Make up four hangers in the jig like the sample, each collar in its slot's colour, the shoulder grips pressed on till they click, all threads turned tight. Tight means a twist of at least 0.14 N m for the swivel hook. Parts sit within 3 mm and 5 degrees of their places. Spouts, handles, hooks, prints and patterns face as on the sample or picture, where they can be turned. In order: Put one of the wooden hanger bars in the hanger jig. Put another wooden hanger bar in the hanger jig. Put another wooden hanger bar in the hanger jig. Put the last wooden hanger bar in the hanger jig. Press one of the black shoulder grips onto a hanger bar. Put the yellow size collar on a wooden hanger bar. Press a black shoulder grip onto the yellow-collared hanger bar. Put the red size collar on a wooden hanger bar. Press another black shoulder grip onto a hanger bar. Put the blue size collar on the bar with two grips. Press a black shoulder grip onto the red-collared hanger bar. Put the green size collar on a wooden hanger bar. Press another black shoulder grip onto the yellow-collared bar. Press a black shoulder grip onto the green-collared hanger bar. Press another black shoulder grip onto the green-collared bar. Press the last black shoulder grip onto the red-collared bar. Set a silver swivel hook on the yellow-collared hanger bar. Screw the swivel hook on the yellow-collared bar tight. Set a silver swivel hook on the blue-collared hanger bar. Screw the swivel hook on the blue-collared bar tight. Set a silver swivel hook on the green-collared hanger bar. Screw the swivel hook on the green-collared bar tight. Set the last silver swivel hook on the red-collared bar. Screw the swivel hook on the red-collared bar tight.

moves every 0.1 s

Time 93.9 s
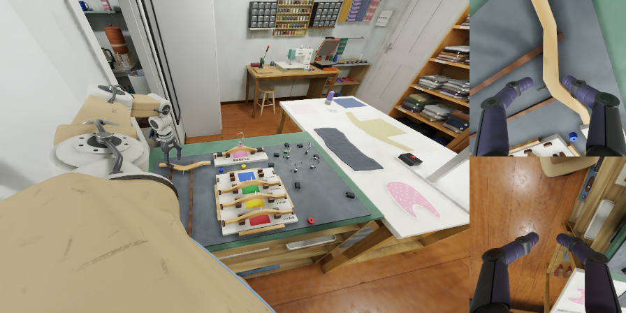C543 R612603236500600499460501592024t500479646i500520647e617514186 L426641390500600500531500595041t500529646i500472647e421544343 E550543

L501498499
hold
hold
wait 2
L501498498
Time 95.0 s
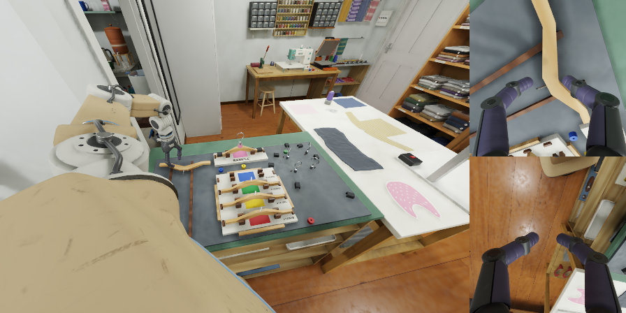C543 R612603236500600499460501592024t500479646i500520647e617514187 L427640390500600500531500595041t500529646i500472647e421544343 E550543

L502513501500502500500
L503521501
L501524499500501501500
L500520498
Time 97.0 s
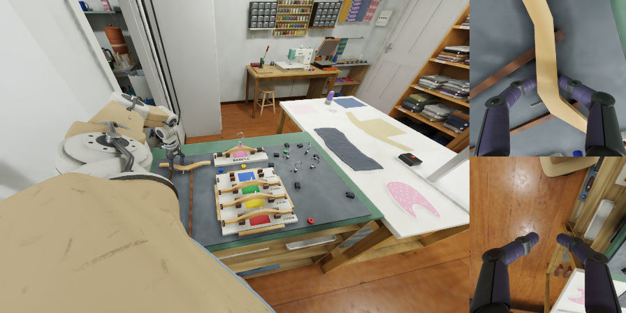C543 R612603236500600499460501592024t500479646i500520647e617514187 L427653391499600500533500594028t500522646i500478646e428550345 E550543

Lt500477490i500532485
Lt500474488i500537481
hold
R499499500t500499501i500501500 L500497498t500475488
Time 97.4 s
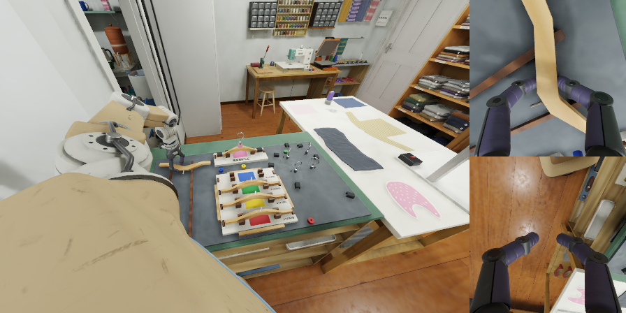C543 R612603236500600499460501592024t500479646i500520647e617514187 L427653391499600500533500594023t500520645i500480646e428550345 E550543

R496499507502499501500 L501491498
R491499517504498503500t500499500 L505483496500500499500
R485500532509496507500 L520476485498498498500
R480500543513494510500 L537474474496496497500
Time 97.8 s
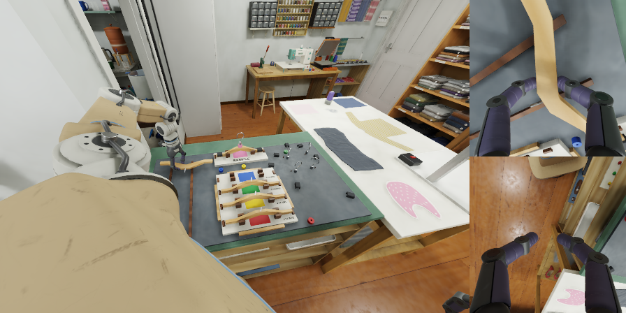C543 R607603247494600507457491590026t500478646i500521647e617516189 L433646388501600498532501595023t500519645i500480646e424547344 E550543

R477500549517493512500 L548475467494494496500
R476500552518493512500e502517511 L553479465493493495500
R476501553518493512500e500517515 L554482464492493494500
R476500553519493511500 L554484464491493494500
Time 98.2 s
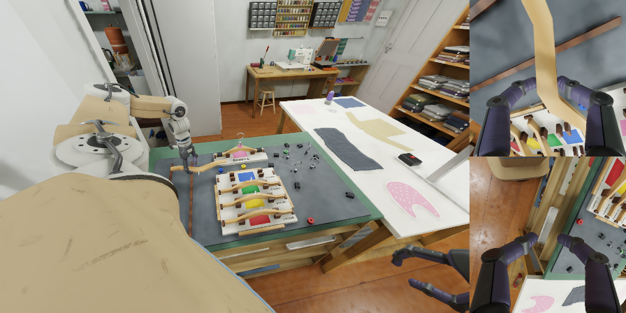C543 R597604269475593528452463580026t500478646i500521647e617523195 L455638374509599490523508597023t500519645i500480646e421543343 E550543

R475501553520493511500 L554484463491492494500
R476501552520494510500 L554485463491492495500
R476501552520494510500 L555485462490492495500e515500509
R478500548518495509500 L555486463490493495500
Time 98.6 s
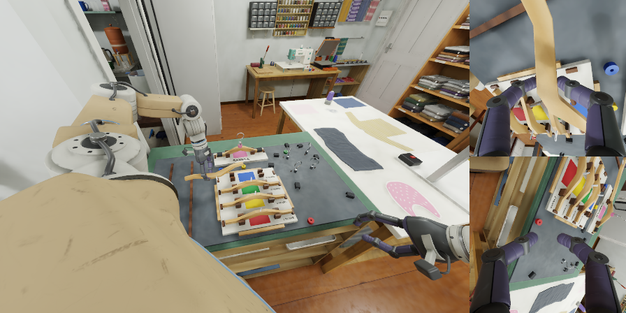C543 R587605292460578548453438562026t500478646i500521647e616533202 L477633360517596479513519597023t500519645i500480646e424543345 E550543

R483500536514497506500 L555486464490493495500
R488499523509498503500 L555487462490493495500
R494499510 L554488463491493495500
L554487464491493495500
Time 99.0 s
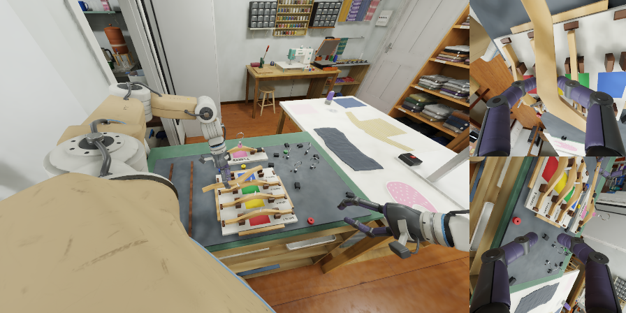C543 R582605301455571554454430554026t500478646i500521647e613539207 L500628345525592469505530595023t500519645i500480646e433544348 E550543

L555487463490493496500
L553488464490493496500
L554489464490493496500e534507507
L554489464490493496500
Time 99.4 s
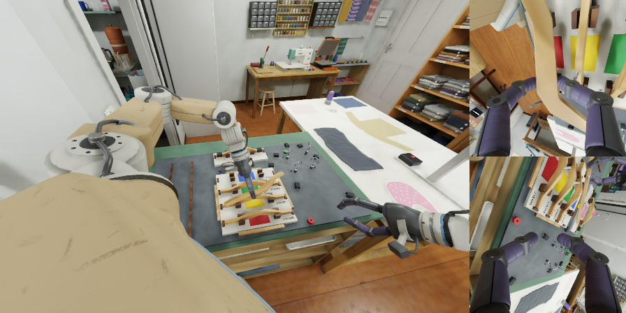C543 R582605301455571554454430554026t500478646i500521647e613540207 L523624330533585460497544590023t500519645i500480646e445548352 E550543

L553488465490494497500
L553489464490494497500
L554489464490494497500
L554489463490494497500
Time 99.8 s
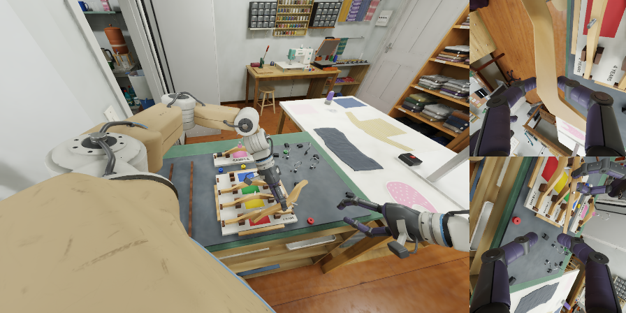C543 R582605301455571554454430554026t500478646i500521647e613540207 L545620315539578451492556582023t500519645i500480646e461552352 E550543

L551489466491494497500
L548490467492495497500
L536493475494497498500e532505492
L523494484497498499500
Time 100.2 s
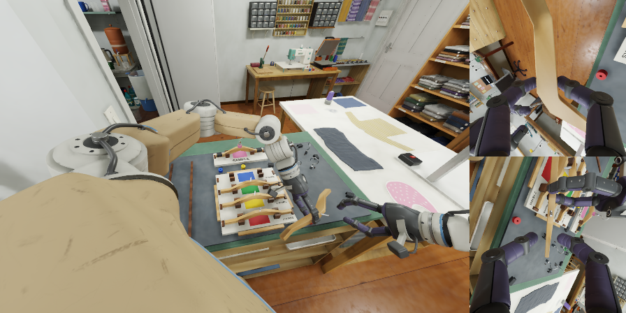C543 R582605301455571554454430554026t500478646i500521647e613540207 L563616304544571445489565575023t500519645i500480646e476556349 E550543

L511496492
hold
hold
hold
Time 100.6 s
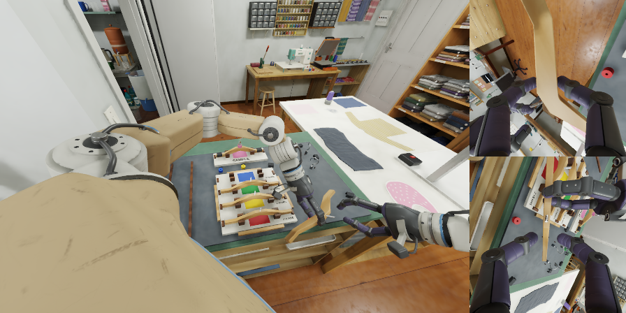C543 R582605301455571554454430554026t500478646i500521647e613540207 L565616303545571445488565575023t500519645i500480646e479556349 E550543

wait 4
L499499498
hold
L499499499
hold
B500500503
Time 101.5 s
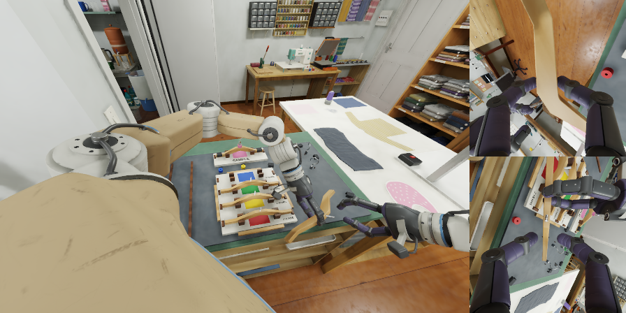C543 R582605301455571554454430554026t500478646i500521647e613540207 L564616303545571445488565575023t500519645i500480646e479557349 E550543

B500499513
B499498528
B498497543
B498497556
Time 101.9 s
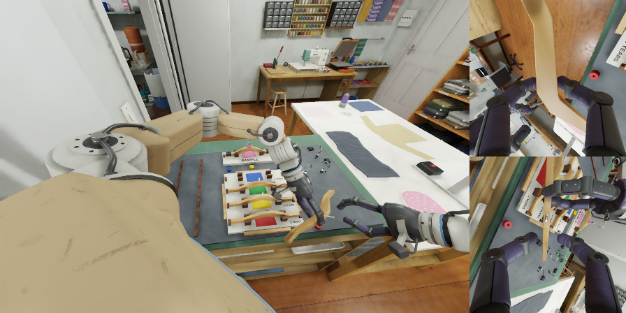C543 R582605301455571554454429554026t500478646i500521647e612540205 L564616303545571445488565575023t500519645i500480646e481557349 E550543

B498496566
B498495572
B498495577
B498495578
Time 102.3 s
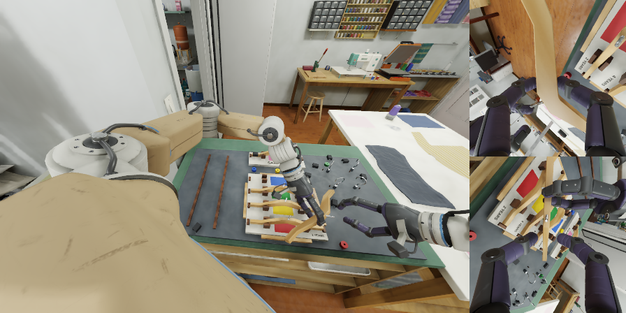C543 R582605301455571554454430554026t500478646i500521647e612540204 L564616303545571445488565575023t500519645i500480646e482557349 E550543

B498495573
B498496566
B498497558
B498497546
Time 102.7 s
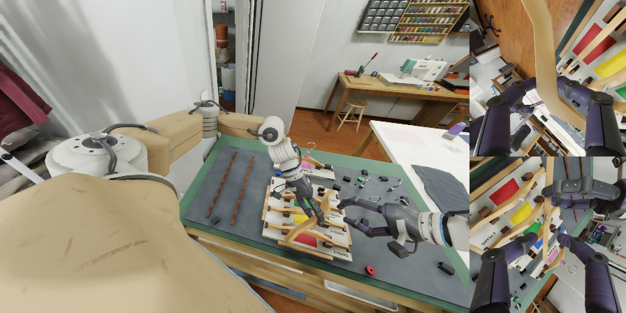C543 R582605301455571554454430554026t500478646i500521647e613540206 L564616303545571445488565575023t500519645i500480646e481557349 E550543

Lt500475489i500537480 B499498531
B500499516
B500500508
B500500509
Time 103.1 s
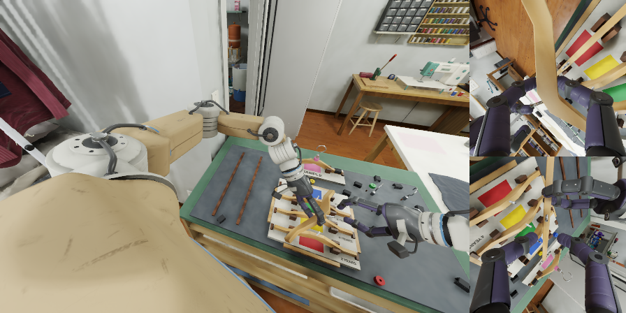C543 R582605301455571554454430554026t500478646i500521647e613540207 L564616303545571445488565575023t500519645i500480646e479557349 E550543

B500500517
B500499525
B500499534
B500499543
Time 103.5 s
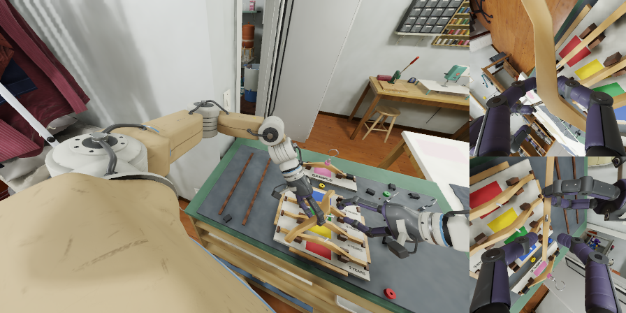C543 R582605301455571554454429554026t500478646i500521647e612540206 L564616303545571446488565575023t500519645i500480646e481557349 E550543

B500499551
B500499557
B501499563
B501498569
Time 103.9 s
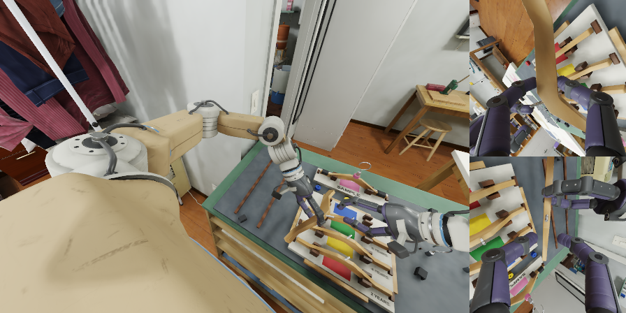C543 R582605301455571554454430554026t500478646i500521647e612540205 L564616303545571445488565575023t500519645i500480646e482557349 E550543

B500498574
B500499578
B500499581
R499498499 B500498584
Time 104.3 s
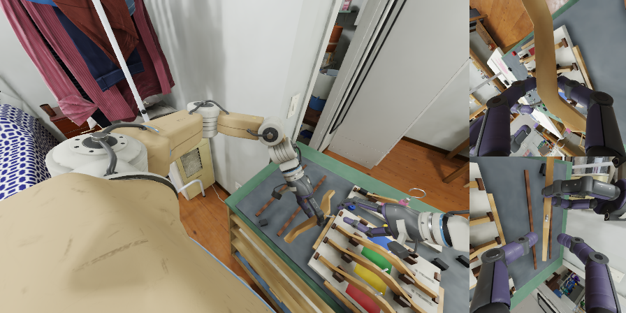C543 R582605301455571554454430554026t500478646i500521647e612540204 L564616303545571445488565575023t500519645i500480646e482556349 E550543

B500498588
B501498588
B501498586
B500498587
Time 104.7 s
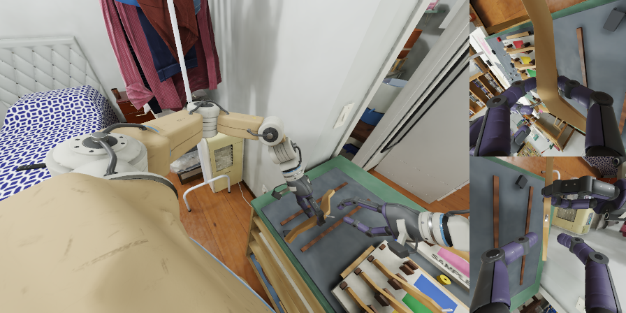C543 R582605301455571554454430554026t500478646i500521647e612540204 L564616303545571445488565575023t500519645i500480646e482556349 E550543

B500499583
B500499582
B501499579
B500498574
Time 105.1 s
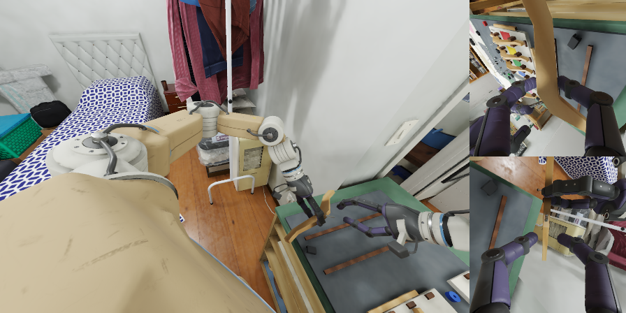C543 R582605301455571554454430554026t500478646i500521647e612540204 L564616303545571445488565575023t500519645i500480646e482557349 E550543

B500498568
B500499562
B501499554
B500499548
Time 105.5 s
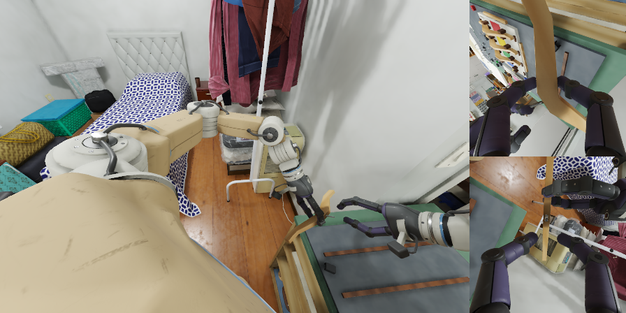C543 R582605301455571554454430554026t500478646i500521647e612540205 L564616303545571445488565575023t500519645i500480646e481557349 E550543

B500499541
B500500532
B500500523
B500499515
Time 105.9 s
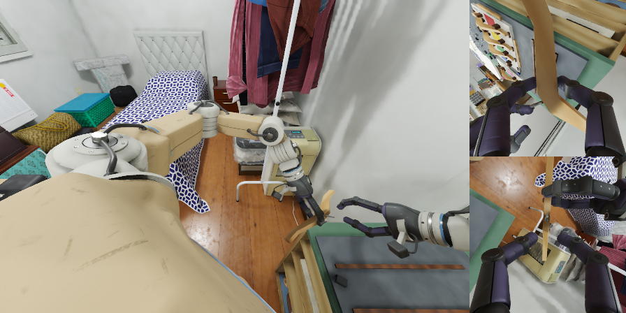C543 R582605301455571554454430554026t500478646i500521647e613540207 L564616303545571445488565575023t500519645i500480646e479557349 E550543

hold
hold
hold
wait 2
E494500
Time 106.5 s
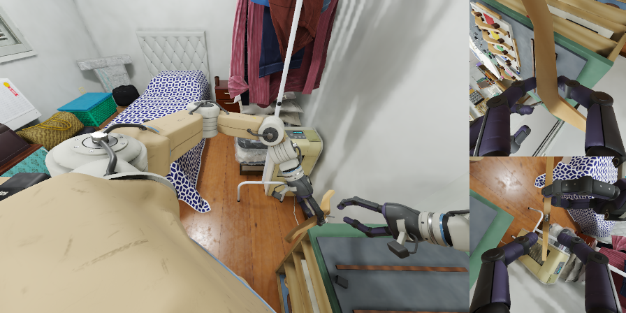C543 R582605301455571554454430554026t500478646i500521647e613540207 L564616303545571445488565575023t500519645i500480646e479557349 E550543

E477500
E451500
E419500
E390500
